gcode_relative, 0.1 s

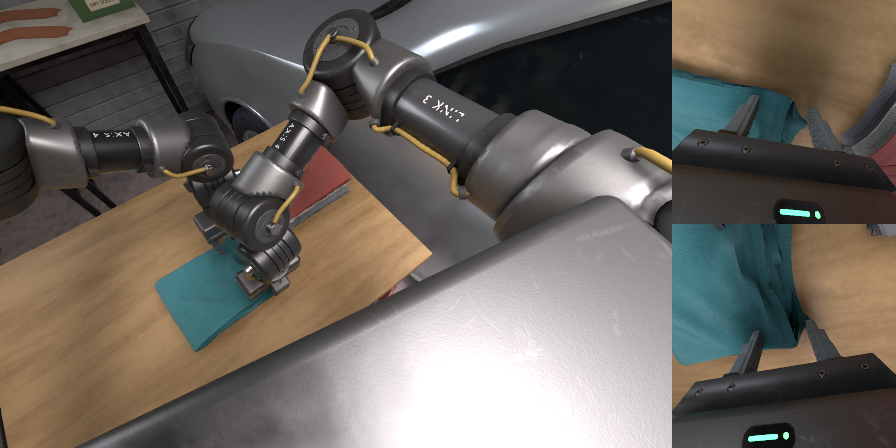R 363 11 18, 17 15 -97, 27 -96 -10, 60. L 493 49 17, 1 11 -99, 27 -96 -11, 66. Base. Head -25 60. Camera 109 -29 635, 45 -21 -87, -42 -91 0

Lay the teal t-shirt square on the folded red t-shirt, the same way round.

T1 G91 G1 X0.2 Y0.4 Z-0.5 A0.1 B-0.2 C0.0 S59.8
T2 G91 G1 X0.2 Y0.3 Z0.1 A0.0 B0.0 C0.0 S66.2
